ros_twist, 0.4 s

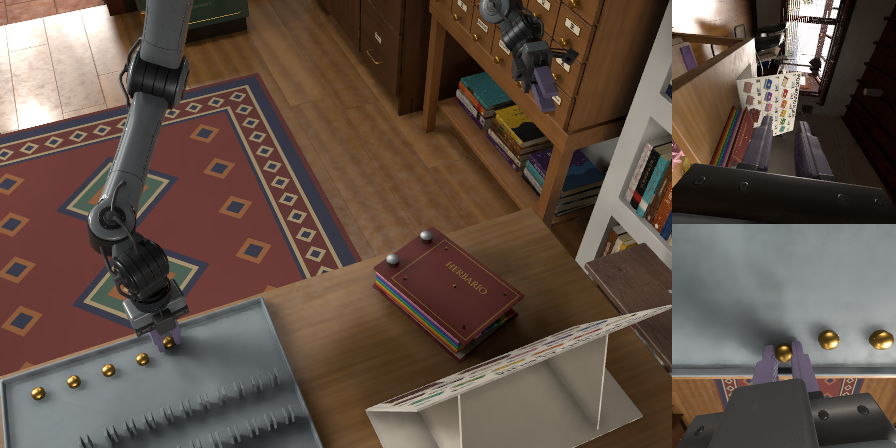R 113 -521 21, 0 0 -100, -34 -94 0, 20. L 430 260 225, 68 -73 -8, -2 -13 99, 29. Base. Camera 801 -876 1081, -43 53 -73, 79 62 -2

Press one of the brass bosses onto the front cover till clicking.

right_twist: {linear: {x: 0.003, y: 0.004, z: 0.032}, angular: {x: 0.00, y: 0.00, z: 0.02}}
right_gripper: {position: 0.000}
left_twist: {linear: {x: 0.000, y: 0.000, z: 0.000}, angular: {x: 0.00, y: 0.00, z: 0.00}}
left_gripper: {position: 0.029}
cmd_vel: {linear: {x: 0.000, y: 0.000}, angular: {z: 0.000}}
